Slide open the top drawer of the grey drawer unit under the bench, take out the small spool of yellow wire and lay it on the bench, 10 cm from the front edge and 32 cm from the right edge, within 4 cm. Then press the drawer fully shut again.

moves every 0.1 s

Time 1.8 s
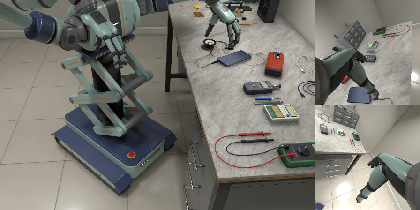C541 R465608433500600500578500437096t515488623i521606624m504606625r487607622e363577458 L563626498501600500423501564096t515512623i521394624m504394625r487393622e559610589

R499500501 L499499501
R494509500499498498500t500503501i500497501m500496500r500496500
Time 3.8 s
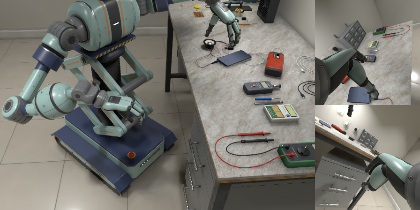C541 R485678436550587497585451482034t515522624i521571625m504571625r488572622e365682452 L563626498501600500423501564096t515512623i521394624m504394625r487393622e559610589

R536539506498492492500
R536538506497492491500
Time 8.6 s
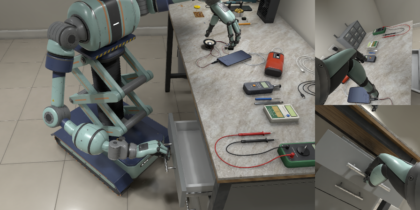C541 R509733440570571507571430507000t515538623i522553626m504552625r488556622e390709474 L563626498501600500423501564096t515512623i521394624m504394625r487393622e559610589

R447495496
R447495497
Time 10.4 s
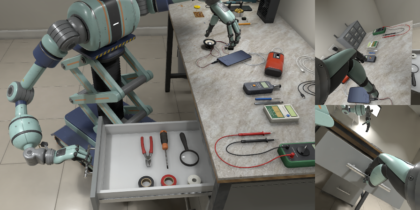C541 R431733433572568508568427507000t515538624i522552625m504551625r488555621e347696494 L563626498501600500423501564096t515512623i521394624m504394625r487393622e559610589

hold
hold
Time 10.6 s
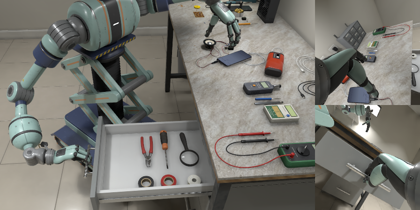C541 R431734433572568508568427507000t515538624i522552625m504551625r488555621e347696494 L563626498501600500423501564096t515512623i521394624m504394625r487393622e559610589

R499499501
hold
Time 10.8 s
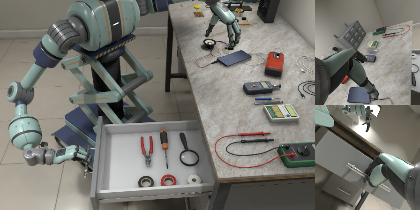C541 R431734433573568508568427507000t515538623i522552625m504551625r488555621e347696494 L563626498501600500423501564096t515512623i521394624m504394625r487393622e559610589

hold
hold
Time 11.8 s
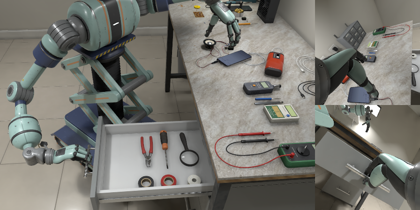C541 R431733433573568508568427507008t515533624i522556626m504555625r488559621e347695494 L563626498501600500423501564096t515512623i521394624m504394625r487393622e559610589

R499499501t500490499i500512499m501512499r500510500
Rt500487500i499512500m501514500r500510500
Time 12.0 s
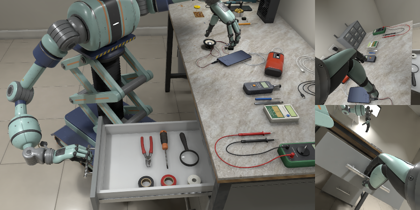C541 R431733433573568508568427507023t515527623i522565625m504564625r488565621e347695494 L563626498501600500423501564096t515512623i521394624m504394625r487393622e559610589

Rt500493501r500507500
Rt500498501m500504500r500503500
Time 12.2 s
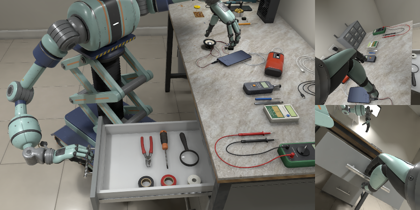C541 R431733433572568508568427507034t515521624i521569626m505570625r488570621e347695494 L563626498501600500423501564096t515512623i521394624m504394625r487393622e559610589

Rt500502501i500501500
hold
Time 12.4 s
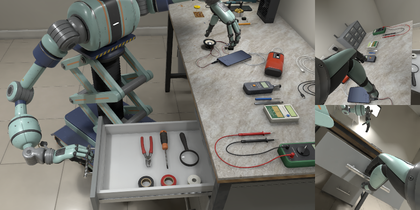C541 R431733433572568508568427507032t515522624i521570626m504570625r488570621e347695494 L563626498501600500423501564096t515512623i521394624m504394625r487393622e559610589

Rt500502500
hold
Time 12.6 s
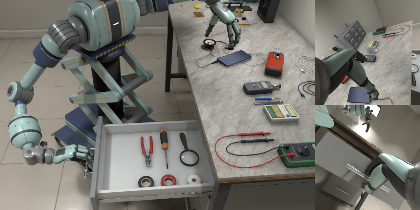C541 R431733433572568508568427507032t515523625i521570626m504570625r488570621e347695494 L563626498501600500423501564096t515512623i521394624m504394625r487393622e559610589

hold
hold
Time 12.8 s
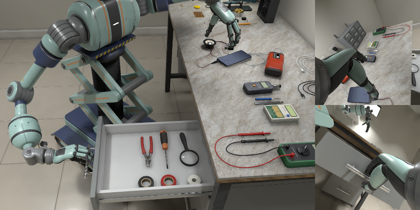C541 R431733433572568508568427507031t515524624i521570626m504570625r488570621e347695494 L563626498501600500423501564096t515512623i521394624m504394625r487393622e559610589

hold
hold
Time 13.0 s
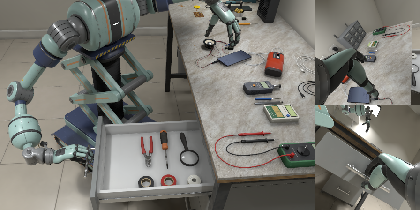C541 R431733433572568508568427507031t515524624i521570626m504570625r488570621e347695494 L563626498501600500423501564096t515512623i521394624m504394625r487393622e559610589

R500500500
hold
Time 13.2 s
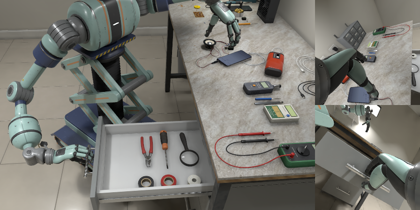C541 R431733433572568508568427507031t515524624i521570626m504570625r488570621e347695494 L563626498501600500423501564096t515512623i521394624m504394625r487393622e559610589

R500499501
hold
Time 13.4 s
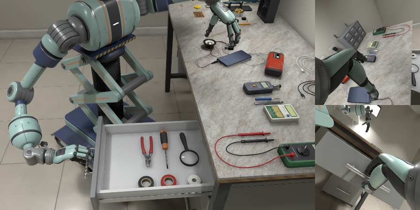C541 R431733433572568508568427507031t515524624i521570626m504570625r488570621e347695494 L563626498501600500423501564096t515512623i521394624m504394625r487393622e559610589

R499499501
R492492500499501501500
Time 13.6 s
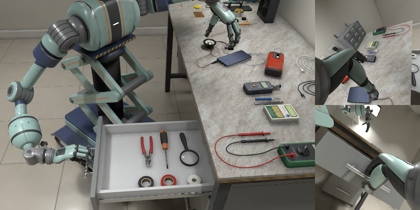C541 R431733433572568508568427507031t515524624i521570626m504570625r488570621e347695494 L563626498501600500423501564096t515512623i521394624m504394625r487393622e559610589

R483481499499501503500
R483467499499501505500
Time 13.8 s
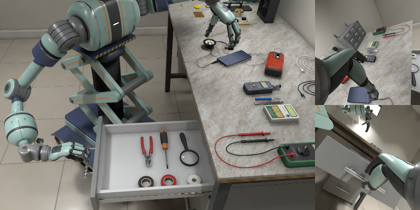C541 R426728432570571507571429507031t515524624i521570626m504570625r488570621e344693495 L563626498501600500423501564096t515512623i521394624m504394625r487393622e559610589

R491455499499501507500t500499500i500501500m500501501r500501500e477473491
R505450499499500508500t500495500i500505500m500505501r500505500e479470483
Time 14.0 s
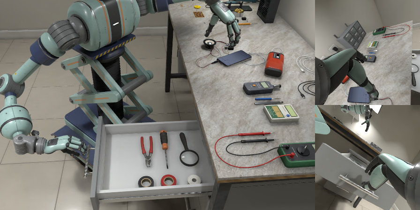C541 R425720432567574506574433507031t515524624i521570626m504570625r488570621e338687495 L563626498501600500423501564096t515512623i521394624m504394625r487393622e559610589

R517451500499499508500t500492500i500508500m500508500r500508500e486472474
R531462500499499508500t500490500i500510500m500510500r500510500e494475464
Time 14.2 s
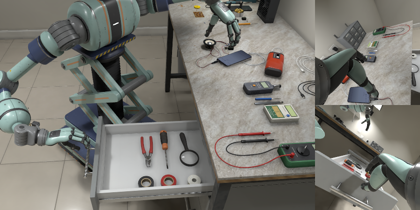C541 R430708432561579506579439508043t515518624i521576626m504576625r488576621e334680492 L563626498501600500423501564096t515512623i521394624m504394625r487393622e559610589

R544476499499499509500t500489500i500511500m500511500r500511500
R551488498499500508500t500491500i500509500m500509500r500509500
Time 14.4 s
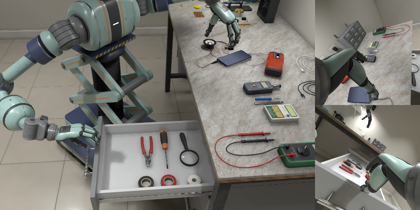C541 R440704432555584506583445509056t515512625i521583626m504582626r488583622e334675483 L563626498501600500423501564096t515512623i521394624m504394625r487393622e559610589

R553495498499500507500t500494500e519477438
R550498497499500506500e525474437
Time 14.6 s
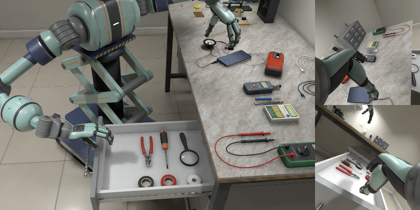C541 R452703431550586506586450510063t515508625i521586626m504586625r488586621e337671471 L563626498501600500423501564096t515512623i521394624m504394625r487393622e559610589

R545499494499500505500e530472440
R538500493499500504500e532473447
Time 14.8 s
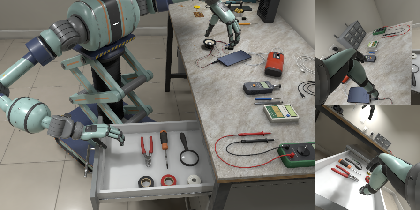C541 R462703430547588506588453510064t515508625i521586626m504586625r488587621e342665459 L563626498501600500423501564096t515512623i521394624m504394625r487393622e559610589

R529500492499500505500e531480458
R523500491499500505500e530493470
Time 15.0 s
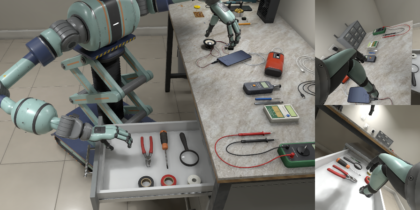C541 R468704428543590505589456510064t515508625i521586626m504586625r488587621e348660451 L563626498501600500423501564096t515512623i521394624m504394625r487393622e559610589

R522500491499500505500e530508479
R524501490499500505500e535526486
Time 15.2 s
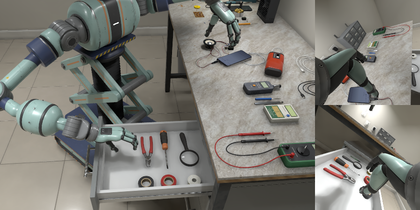C541 R473704426540592505591460511064t515508625i521586626m504586625r488587621e353659446 L563626498501600500423501564096t515512623i521394624m504394625r487393622e559610589

R530502487499500506500e545542490
R536501485498500507500e557549493
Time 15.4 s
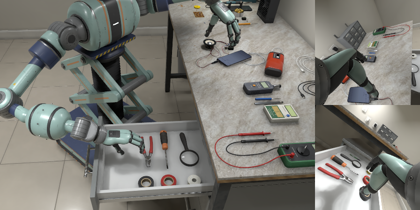C541 R480705423535594505593465511064t515508625i521586626m504586625r488587621e360666444 L563626498501600500423501564096t515512623i521394624m504394625r487393622e559610589

R542501482498499507500e568546493
R547501480499499508500e575530489
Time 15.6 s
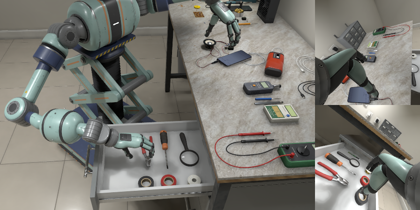C541 R490706419529596504595471512064t515508625i521586626m504586625r488587621e373676443 L563626498501600500423501564096t515512623i521394624m504394625r487393622e559610589

R549501480499500510500e578514486
R550501480497500511500
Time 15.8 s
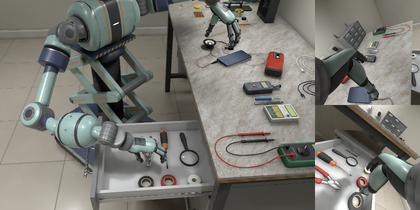C541 R500706414521598504597479513064t515508625i521586626m504586625r488587621e388679440 L563626498501600500423501564096t515512623i521394624m504394625r487393622e559610589

R550505483497499510500
R549509486498499507500
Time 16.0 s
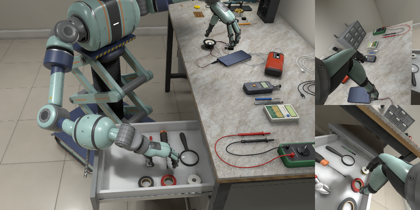C541 R511708411513599502598487514064t515508625i521586626m504586625r488587621e404678438 L563626498501600500423501564096t515512623i521394624m504394625r487393622e559610589

R547516491499500504500
R544521496499500502500
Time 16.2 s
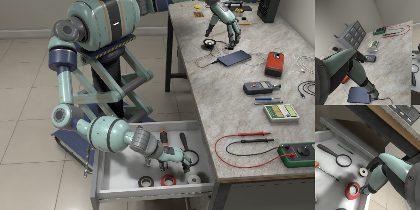C541 R522712409510599502598490514064t515508625i521586626m504586625r488587621e417677438 L563626498501600500423501564096t515512623i521394624m504394625r487393622e559610589

R536522500498500501500
R527519502
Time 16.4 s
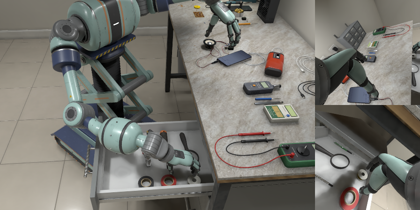C541 R529717409509600502599491515064t515508625i521586626m504586625r488587621e427676441 L563626498501600500423501564096t515512623i521394624m504394625r487393622e559610589

R515512502499501500500
R505504502
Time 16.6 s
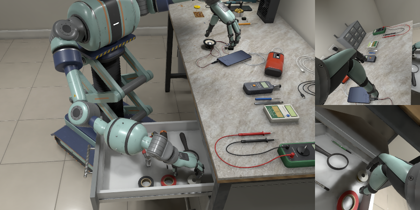C541 R532719409508600501599492514064t515508625i521586626m504586625r488587621e431676442 L563626498501600500423501564096t515512623i521394624m504394625r487393622e559610589

hold
R498499501
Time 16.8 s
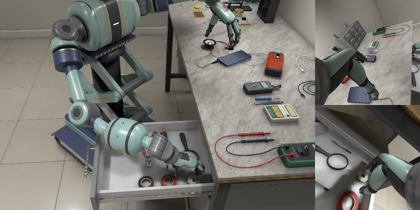C541 R532719409508600501599491514064t515508625i521586626m504586625r488587621e432676442 L563626498501600500423501564096t515512623i521394624m504394625r487393622e559610589

hold
hold
R500503501
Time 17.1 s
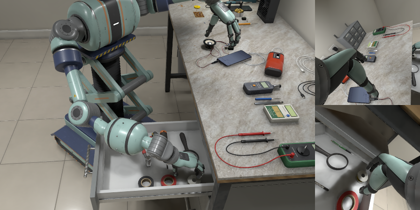C541 R532720409509600501599491514064t515508625i521586626m504586625r488587621e432676442 L563626498501600500423501564096t515512623i521394624m504394625r487393622e559610589

R502507502
R504510502
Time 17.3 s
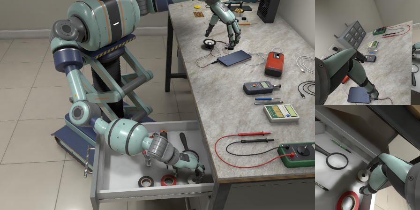C541 R533721409509600501599491514064t515508625i521586626m504586625r488587621e433676443 L563626498501600500423501564096t515512623i521394624m504394625r487393622e559610589

R505511502
R506512503500499500500
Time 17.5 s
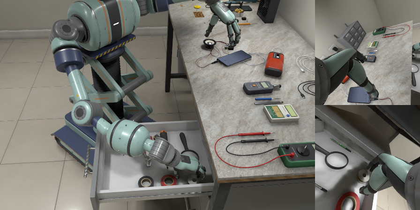C541 R534724409509600501599491514064t515508625i521586626m504586625r488587621e435677444 L563626498501600500423501564096t515512623i521394624m504394625r487393622e559610589

R506513503
R508512503
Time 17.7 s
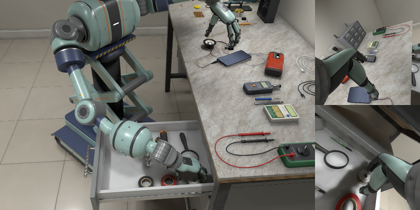C541 R536727409509600502599491515064t515508625i521586626m504586625r488587621e438676445 L563626498501600500423501564096t515512623i521394624m504394625r487393622e559610589

R508509503
R506507503
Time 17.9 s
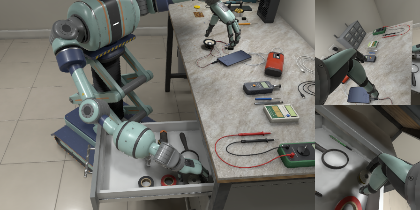C541 R539730410509600502598491515064t515508625i521586626m504586625r488587621e441676447 L563626498501600500423501564096t515512623i521394624m504394625r487393622e559610589

R501507503t500502500i500499500m500498500r500498500
R499506503t500505500i500496500m500495500r500495500
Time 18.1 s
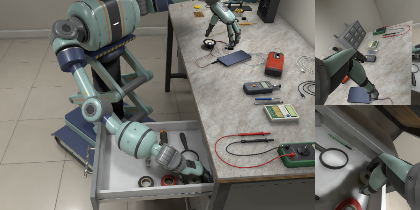C541 R540732410509600501598491515063t515508625i521586626m504586625r488586621e443675448 L563626498501600500423501564096t515512623i521394624m504394625r487393622e559610589

R498504502t500505500
Rt500505500i500496500m500495500r500495500
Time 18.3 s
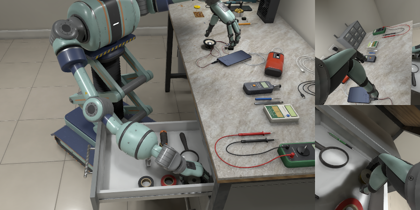C541 R540733410509600501599491515058t515510625i521584626m504583625r488583621e444675448 L563626498501600500423501564096t515512623i521394624m504394625r487393622e559610589

R497498503t500504500i500495500m500495500r500495500
Rt500504500i500495500m500495500r500495500
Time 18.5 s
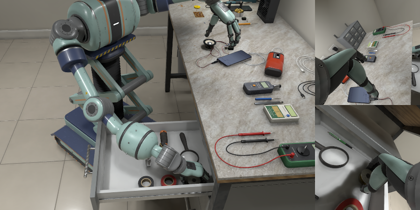C541 R540734410509600501598491515052t515514625i521581626m504580625r488580621e444675448 L563626498501600500423501564096t515512623i521394624m504394625r487393622e559610589

Rt500504500i500495500m500495500r500495500
Rt500504500i500495500m500495500r500495500
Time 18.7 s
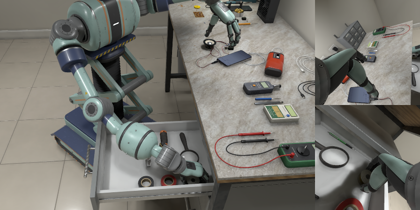C541 R540734410509600501599491515046t515516625i521578626m504577625r488577621e444675448 L563626498501600500423501564096t515512623i521394624m504394625r487393622e559610589

Rt500504500i500494500m500495500r500495500
Rt500499500i500494500m500495500r500495500
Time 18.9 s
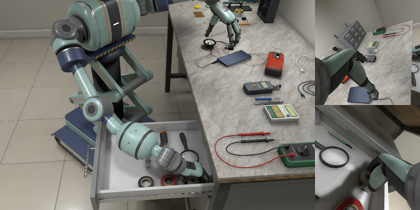C541 R540734410509600501599491515043t515517625i521575626m504574626r488574621e444675448 L563626498501600500423501564096t515512623i521394624m504394625r487393622e559610589

Rt500501500i500499500m500499500r500495500
Rt500509498i500496499m500499499
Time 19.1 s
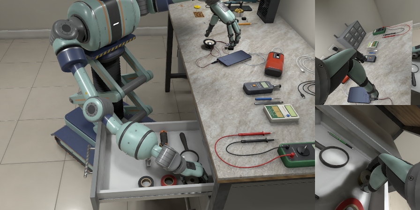C541 R540734410509600501599491515042t515515625i521573626m504572626r488571621e444675448 L563626498501600500423501564096t515512623i521394624m504394625r487393622e559610589

Rt501519497i500493499m500498499
Rt502522495i499489497m500495498
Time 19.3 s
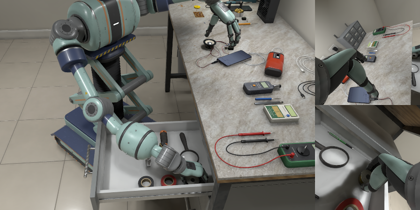C541 R540734410509600501599491515037t515521624i521573625m504573625r488569621e444675448 L563626498501600500423501564096t515512623i521394624m504394625r487393622e559610589

Rt502517497m500494499
R496496502t501516496i499487497m500491498r500497500
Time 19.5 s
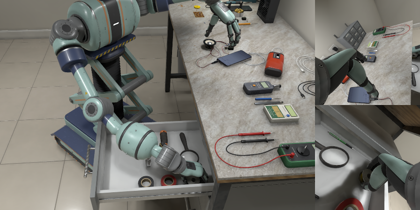C541 R540734410509600501599491515034t516523623i521572625m504572625r488569621e444675448 L563626498501600500423501564096t515512623i521394624m504394625r487393622e559610589

R492488501
R486479501
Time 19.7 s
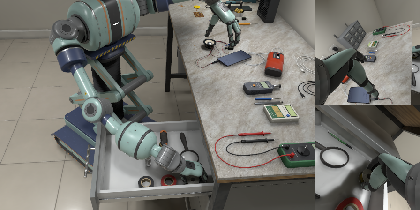C541 R539732410509600501599491515034t516523624i521571625m504571625r488567622e442676448 L563626498501600500423501564096t515512623i521394624m504394625r487393622e559610589

R481470500t501517496r500498499
R479462500
